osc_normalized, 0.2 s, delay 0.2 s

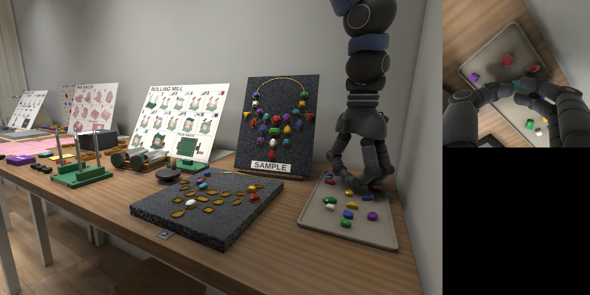R -104 -953 20, 0 0 -100, -98 21 0, 3, tips 0 -16 159, 15 14 161, -15 6 158. Base. Camera -388 -424 228, 84 -50 -23, -51 -86 -1

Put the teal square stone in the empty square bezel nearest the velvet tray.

[0.021, 0.137, 0.060, -0.003, 0.001, -0.425, 1.00, 0.000, 0.000, 0.000, 0.000, 0.000, 0.000, 0.000, 0.000, 0.000, 0.000, 0.000, 0.000]
